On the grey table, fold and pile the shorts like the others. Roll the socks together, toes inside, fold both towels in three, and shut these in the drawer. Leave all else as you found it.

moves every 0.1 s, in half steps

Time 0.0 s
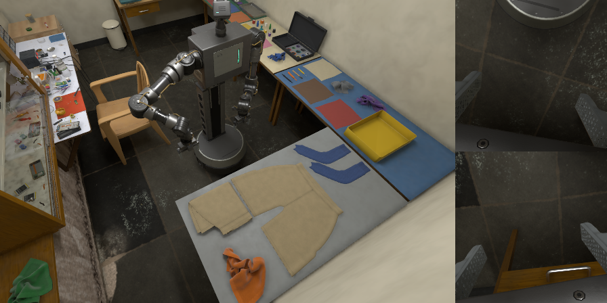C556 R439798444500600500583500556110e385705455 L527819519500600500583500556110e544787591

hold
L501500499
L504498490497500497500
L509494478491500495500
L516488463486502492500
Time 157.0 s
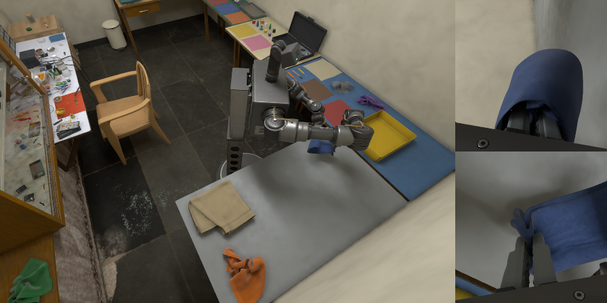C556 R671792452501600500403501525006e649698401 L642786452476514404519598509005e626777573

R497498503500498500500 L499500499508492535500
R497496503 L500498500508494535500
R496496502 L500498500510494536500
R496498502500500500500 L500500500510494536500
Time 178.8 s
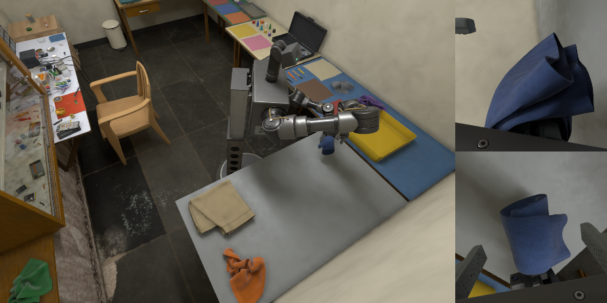C556 R661775451503600500402503519110e642670402 L662786448482514403525596509005e627779554

R501526499500500503500 L500500500502498516500
R501528499 L501500501503498517500
R500532500 L501500501505498515500
R500534500 L500500500505498515500
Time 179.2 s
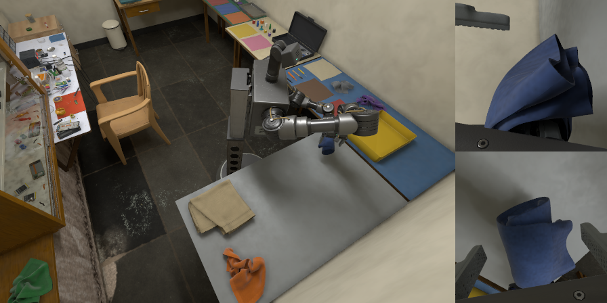C556 R661780451502600499402502519110e644675403 L663786448481514403514598511005e627780553

R500538500501500501500 L499500499505498515500
R499538501 L500500500502498516500
R499532501 L500498500502498513500
R500524500499500501500e506514508 L500498500502498510500
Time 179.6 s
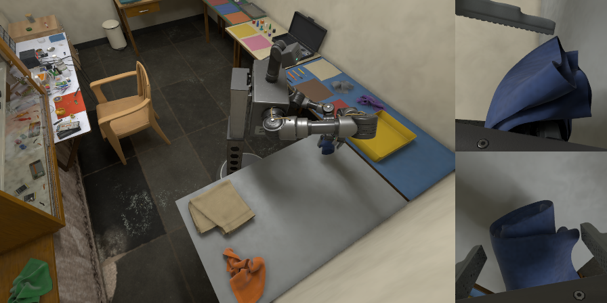C556 R661787451501600500402501519110e646681403 L663786448481514403504599513005e627780552

R500514500e503504508
R500506500500500500500
hold
hold
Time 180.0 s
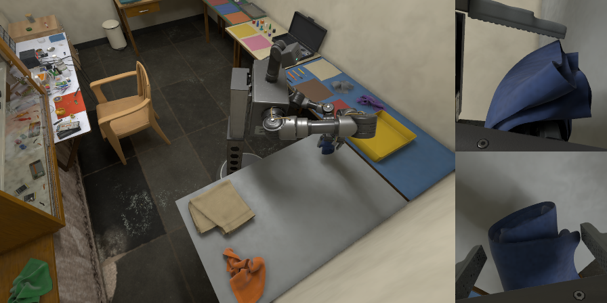C556 R661789451501600500402501519110e647682404 L662786448482514403503599514005e627780552

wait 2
R499498501500500500460
R500500500500500500460
R501500499500500500460
R503500500500500500460
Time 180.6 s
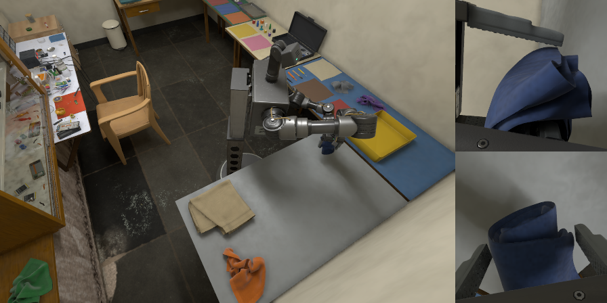C556 R661789451501600500402501519090e647682404 L662786448482514403503599514005e627780552

R503500500500500500460
R503500500
R504502498
R504500498500500503497
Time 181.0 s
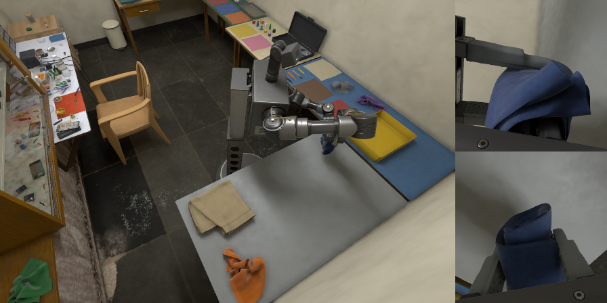C556 R662789451501600500402501519051e647682404 L662786448481514403503599514005e627780552

hold
R503500500500500500500
hold
R500500500
hold
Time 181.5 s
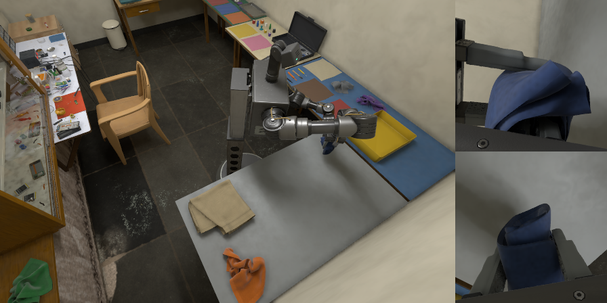C556 R662789451500600500402500518048e647682404 L663786448482514403503599514005e627780552

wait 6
L499500501500500500510
L499500501500500500506
hold
hold
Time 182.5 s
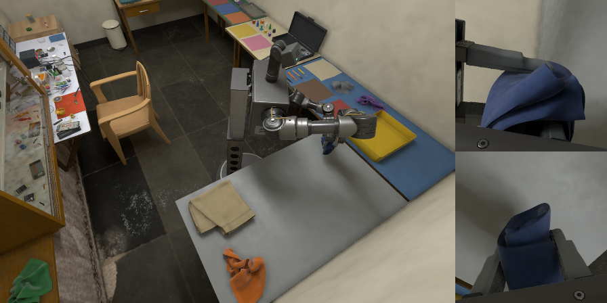C556 R662789451500600500402500518048e647682404 L662786448481514403503599514011e627780552

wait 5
L500498506
L502498510
L503498514
L502498516
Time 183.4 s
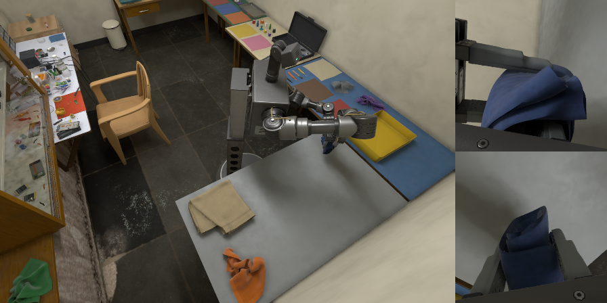C556 R662789451500600500402500519048e647682404 L663786449482514403503599514011e627780553

L503498517
L502498516
L502496516
L503496514
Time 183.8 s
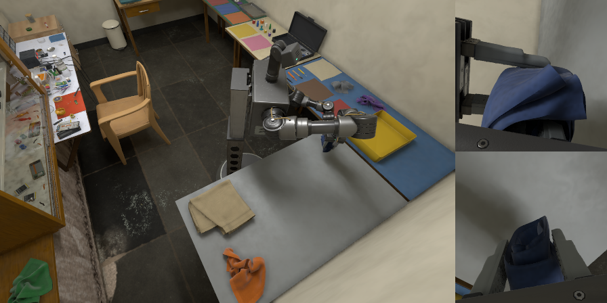C556 R662789451500600500402500519048e647682404 L663786452482514403503599514010e627780556

L503498514
L503498514
hold
hold
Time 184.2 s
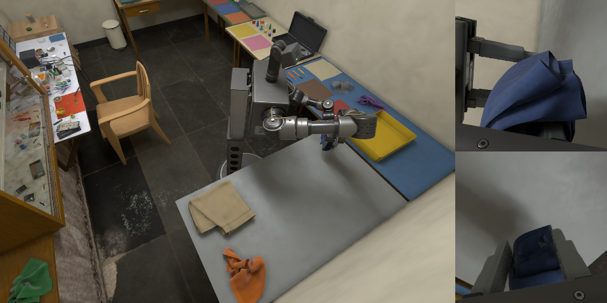C556 R662789451500600500402500519048e647682404 L664785455482514403503599514010e627780558

hold
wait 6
R499500504500500500518
R499500507
R498500511
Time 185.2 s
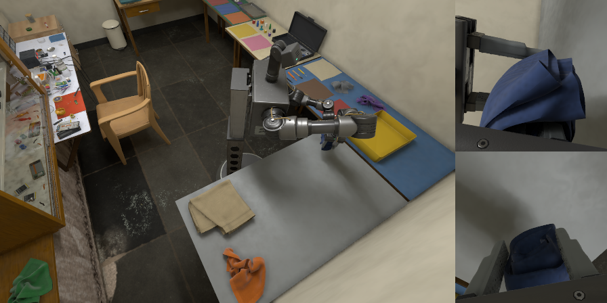C556 R662789452500600500402500519063e647682405 L664785455482514403503599514010e627780557

R498498514
R501498517
R505500518
R505500515
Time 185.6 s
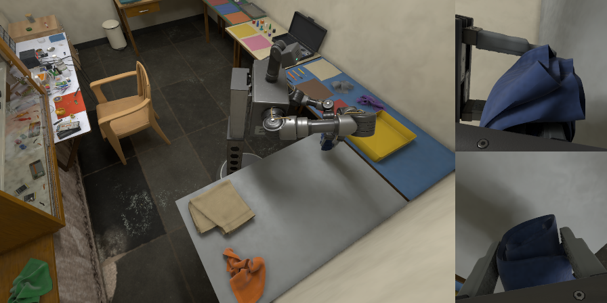C556 R662789455500600500402500519066e648683407 L664785455482514403503599514010e627780557

R505500513
hold
R501500501
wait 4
R500500500500500500497
R500500500500500500496
hold
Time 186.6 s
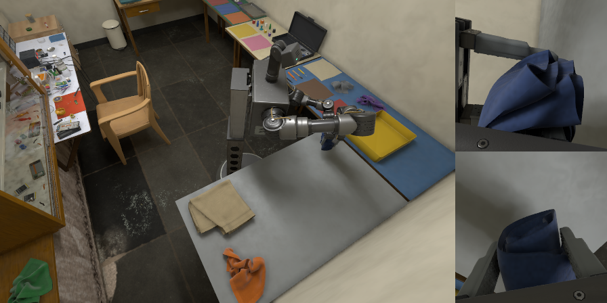C556 R663789456500600500402500519066e648683409 L664785455482514403503599514010e627780557

hold
hold
R500500500500500500497
hold
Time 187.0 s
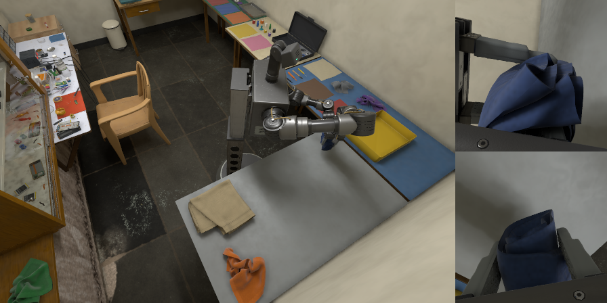C556 R663789456500600500402500519059e648683409 L664785455482514403503599514011e627780557

R500500500500500500497
hold
R499498501501500499497
hold
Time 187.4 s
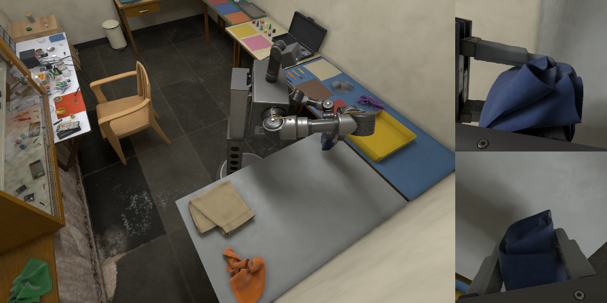C556 R663789456500600500402500519053e648683409 L664785455482514403503599514011e627780557

R500500500500500500497
hold
R500500500500500500497
hold
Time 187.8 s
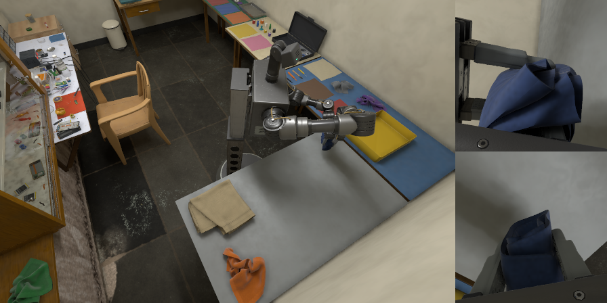C556 R663789456500600500402500518048e648683409 L664785455481514403503599514011e627780557

R499498499500500500497
hold
R500500500500500500497
hold
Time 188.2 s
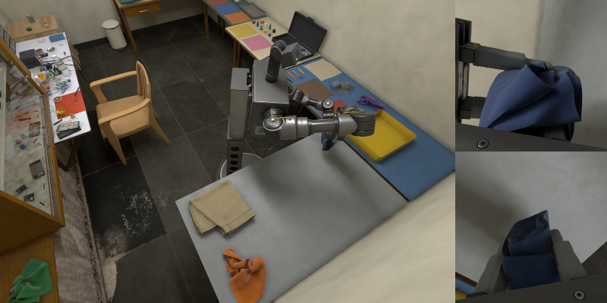C556 R663789456500600500402500518043e648683408 L664785455481514403503599514011e627780557

R499500501500500500497 L501500501
hold
R497500500500500500497
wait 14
L502498504
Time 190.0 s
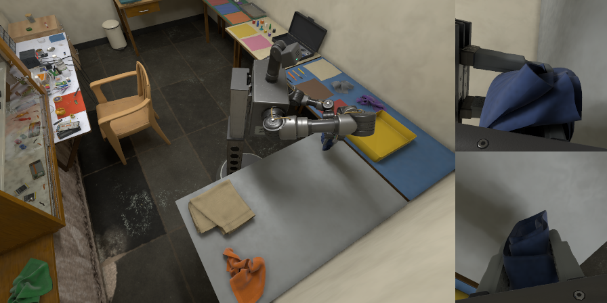C556 R663789456500600500402500518040e648683409 L664785455481514403503599514011e627780557

L503498508
L505498510
R499500499 L505498513
L505498513
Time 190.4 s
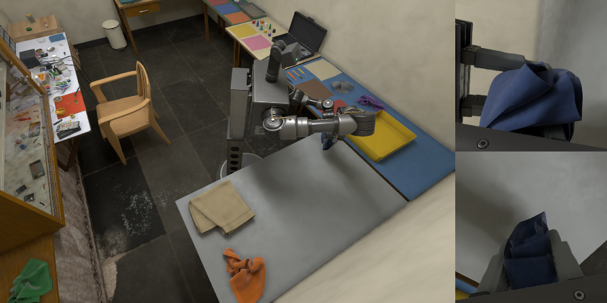C556 R663789457500600501402500518039e648683409 L664785456481514403503599514011e627780558

L505496513
R497500497500500500497 L505496513
R497500497500500500496 L506498514
R497500497500500500508 L505498513
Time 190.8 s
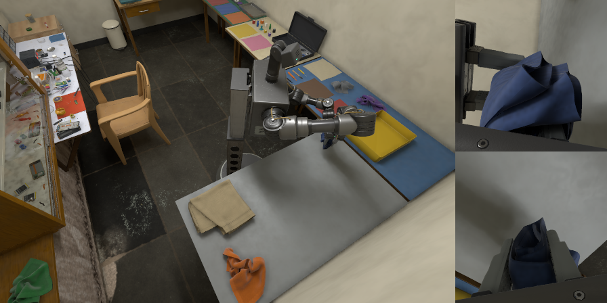C556 R663789457500600501402500518036e648683408 L664785458481514403503599514011e627779560

R497500497497500500497 L507498513
L507498513
R497500500500500500500 L506496511
R496500499500500500497
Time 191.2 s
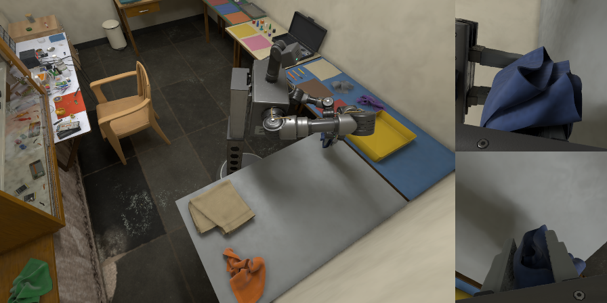C556 R663789456500600500402500518033e648683409 L665785461481514403503599514010e627779561

L503498503
R497500500500500500497
hold
R499500501500500500497
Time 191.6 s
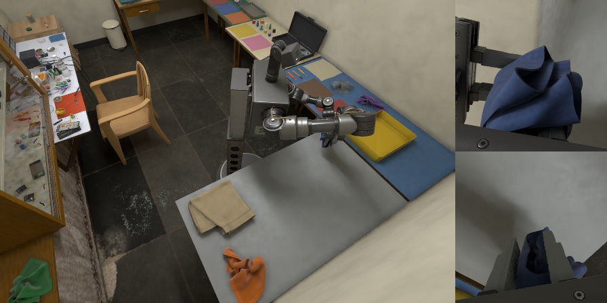C556 R663789456500600500402500519029e648683409 L665785461481514403503599514010e627779562

hold
R497500500500500500497
hold
R496500502501498501497
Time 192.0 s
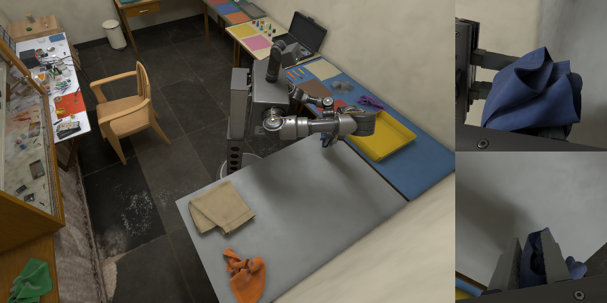C556 R663789456501600500402501519024e648683408 L664785461481514403503599514010e627779562

hold
R497500503500500500497
hold
R496500502500500500497
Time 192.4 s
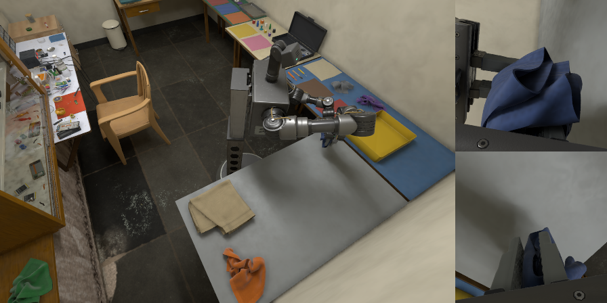C556 R663789456501600500402501519020e648683408 L664785461481514403503599514010e627779562

hold
R497500503501498501497
hold
R497500503500498500497
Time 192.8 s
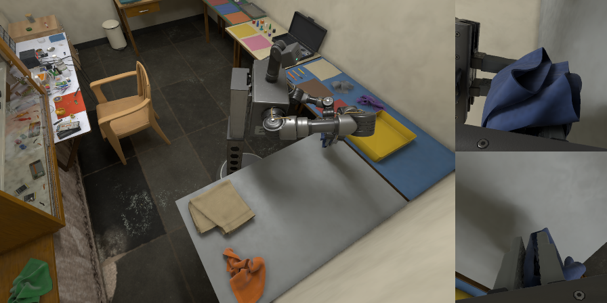C556 R663789456500600500402500519016e648683408 L665785461481514403503599514010e627779562

hold
R497500503500500500500
R497500503
hold
R500500500 L500500500500500500500
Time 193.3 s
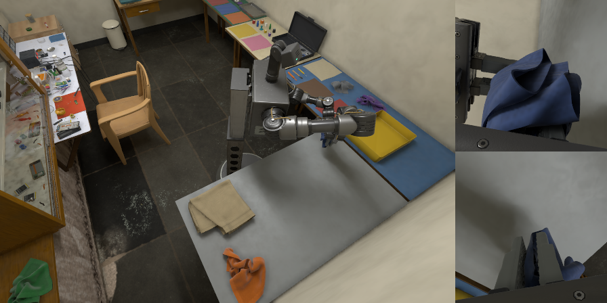C556 R663789456500600500402500519014e648683408 L665785461481514403503599514010e627779562

hold
R499500501500500500497
R499500501500500500496
R500500500500500500508 L500500500
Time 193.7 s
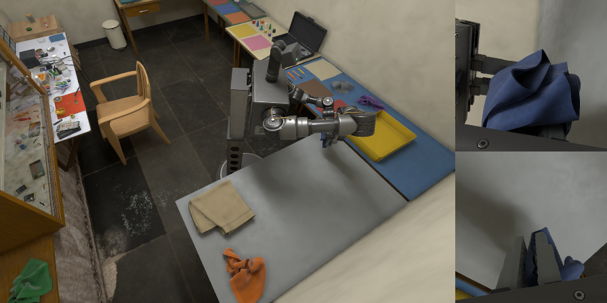C556 R664789456500600500402500519012e648683408 L664785461481514403503599513010e627779562

R500500500500500500497
hold
R499500501500500500497
R499498501500498500540 L500500500500500500508
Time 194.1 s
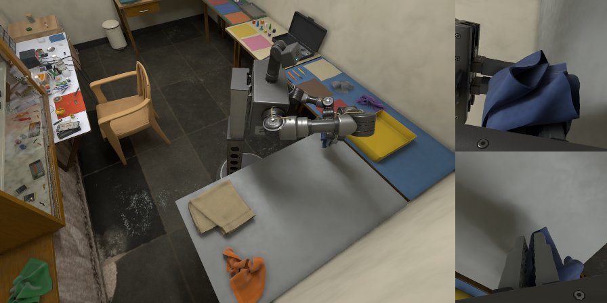C556 R664789456500600500402500519011e648683408 L665785461481514403503599513010e627779562

R499498501500498500540
R500500500500500500536
hold
hold
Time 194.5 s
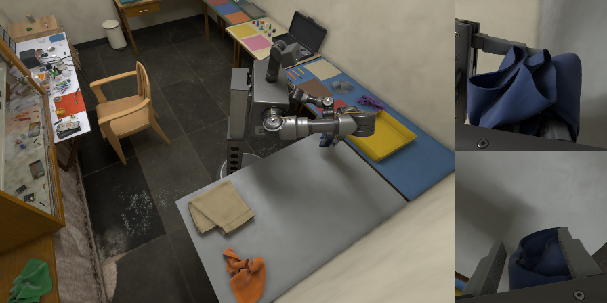C556 R663789456500600500402500519061e648683408 L665785461481514403503599513018e627779562

hold
hold
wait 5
L500498500500500500496
hold
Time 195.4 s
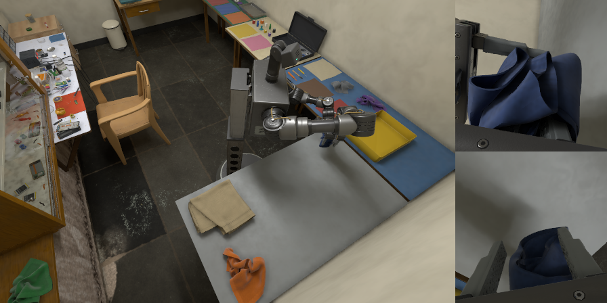C556 R664789456500600500402500519061e648683408 L665785461481514403503599513018e627779562

L500500500500500500496
L499500499500500500496
hold
L500500500500500500497
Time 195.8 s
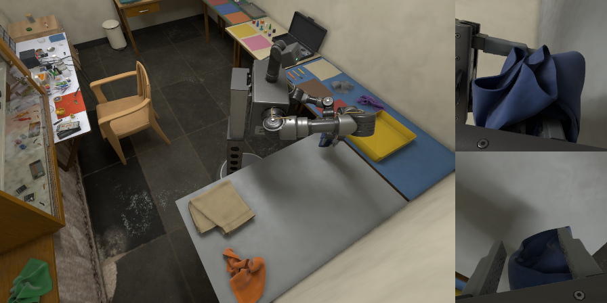C556 R664789456500600500402500519061e648683408 L664785461481514403503599513010e627779562

hold
L500500500500500500503
hold
hold
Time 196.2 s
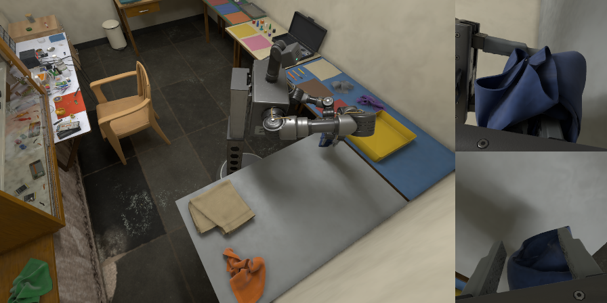C556 R664789456500600500402500519061e648683408 L665785461481514403503599513008e627779562

hold
hold
hold
hold
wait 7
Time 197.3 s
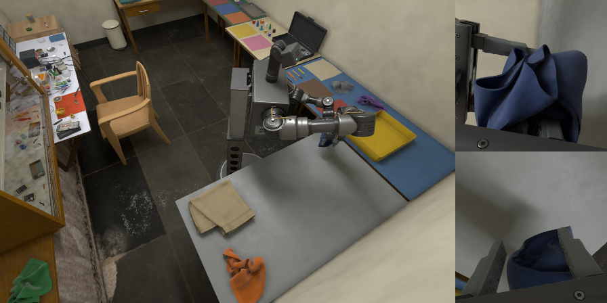C556 R664789456500600500402500519061e648683408 L665785461481514403503599513008e627779562

R494494492504500498516 L501496499498500496500
R490490482510498498500 L503492497497498492500
R486486468514498497500 L503488494495500487500
R486486459517500497500 L501488493494500483500
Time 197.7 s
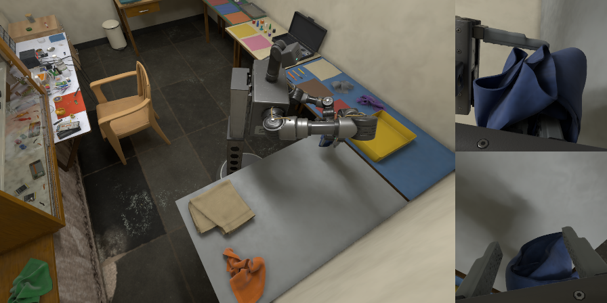C556 R662788453501600506402500518077e646683400 L665784461482513403508599512008e627779562

R487488461520500497500 L501488493492502476500
R491494469520500497500 L500490494492502471500
R492496476517500497500 L500490497492504468500
R494498478517500497500 L500492497492504465500
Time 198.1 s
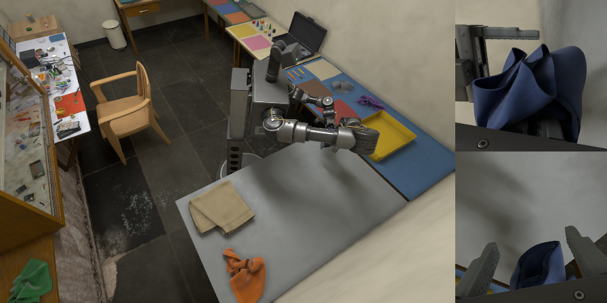C556 R660786446504598518402500518077e641684384 L665781460482511402527596506008e627779562

R494498478517500497500 L500492497490504464500
R495498476517500497500 L500492497490504464500
R495498479517500497500 L500492497490504464500
R497498480517500497500e469512449 L500494497490504464500
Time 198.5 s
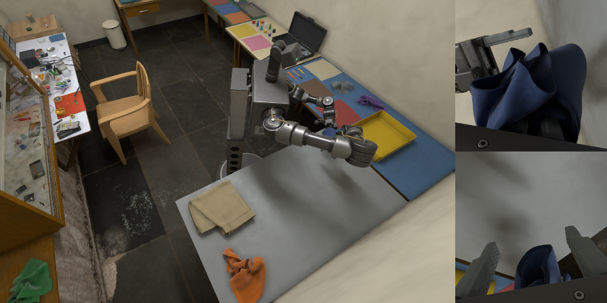C556 R659786441506595530402500518077e635688371 L665780459482510402551586500008e628778563

R497498483517500497500 L500494497490502464500
R498498484517500497500 L500494497490502464500
R495498485516500498500 L499494499492504465500
R497498486516500498500 L500494497490504464500
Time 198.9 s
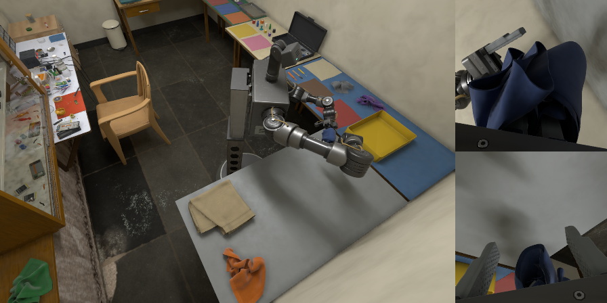C556 R658785438508591540402500518077e629691362 L665779458483508402571570493008e628777564

R497498489517500497500 L500494497490504464500
R497498492517500497500 L500494497490504464500
R497498494517500497500 L501492499490504464500
R496498496517500497500 L499494499492504462500
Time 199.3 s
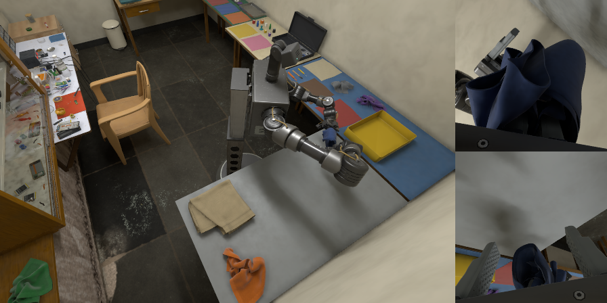C556 R658785436509587549402500518077e623695354 L665778458482507402584552488008e630776565

R496498499515500495500 L499494499492502462500
R496496499514500497500 L500494497490502464500
R494498500514500497500 L500494497490502464500
R494500500516500498500 L500494497492502465500
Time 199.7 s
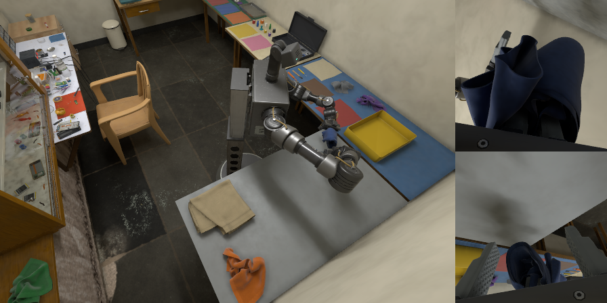C556 R657784436511580559402500518077e618699349 L665776457482506402596525484008e630775566

R496502499516500498500 L500494497493502463500
R497502500514500497500 L500494497493502463500
R497502500514500497500 L501494499492502462500
R496502502514500497500 L500494500490502464500
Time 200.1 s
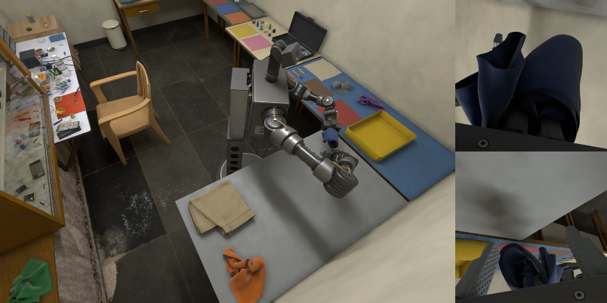C556 R656785436512573567402500518077e613703345 L665775457482506402598498482008e632773567

R496502499514500497500 L499496499490502464500
R496502499514500497500 L499496499490502464500
R497504500516500498500 L500494497490502464500
R496504502516500498500 L500494497493502463500
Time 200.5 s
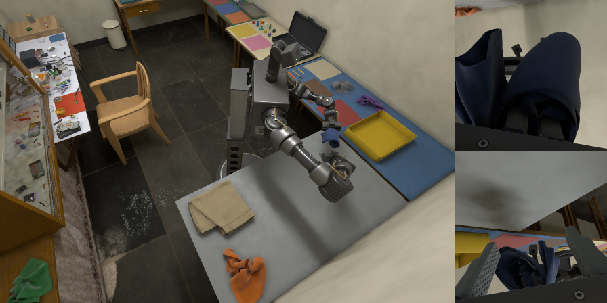C556 R656785436514566574402500518077e610708343 L665774456482504402594472481008e632773568

R497504503515500495500 L500494497493502463500
R499504501515500495500 L501494499490502464500
R497504500514500497500 L500496500490502464500
R497504500514500497500 L500496500492502462500
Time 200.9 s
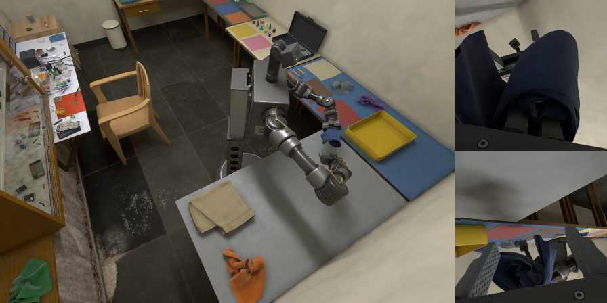C556 R655786436515557580402501518077e607712341 L665773456481504402583448482008e634771569

R499504501514500497500 L499496499492502462500
R499502501516500498500e494512497 L500496497492502465500
R499502501516502498500 L501494499492502465500
R500502503514500497500 L501496499492502465500
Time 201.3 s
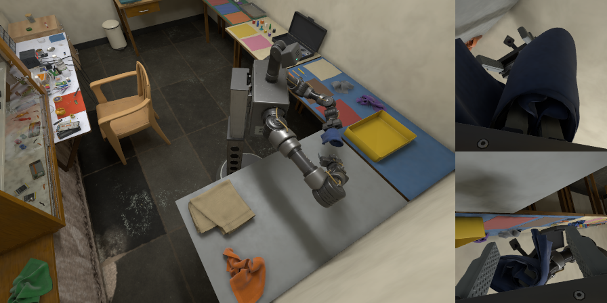C556 R655787436516549586402500518077e605715340 L666772456481503402567428484008e635770570

R500502503514500497500 L499496499492500462500
R499500501514500497500 L499496499492500462500
R499500501514500497500 L499496499492500462500
R500500503514500497500 L501494499490502464500
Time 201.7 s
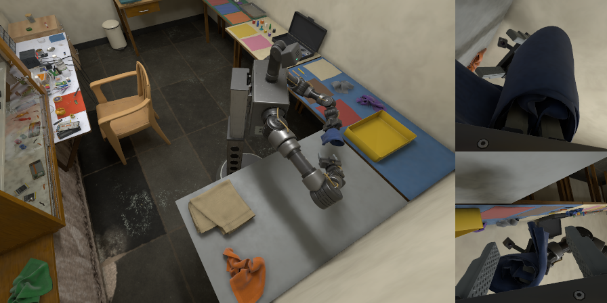C556 R655787437517540590402501518077e604719340 L665772455481503402545412489008e636768571

R499502504513500498500 L501496499490502464500
R499502504513500498500 L501496499490500464500
R499500504514500497500 L499496499492500462500
R499500504514500497500 L499496499492500462500
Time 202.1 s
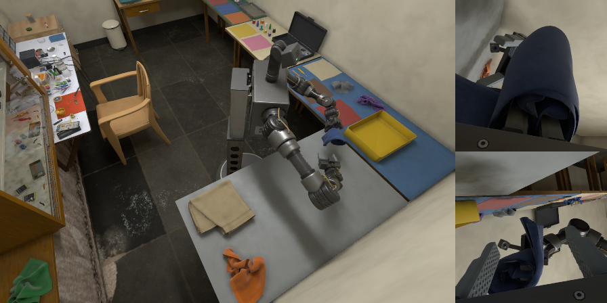C556 R655788437517531593402500518077e603723340 L666771455481502402521402494008e637767572

R499500504514500497500 L499496499493500463500
R499502504514502497500 L501496499492500465500
R497500506514500497500 L500496500490502464500
R499500504514500497500 L500498500490502464500
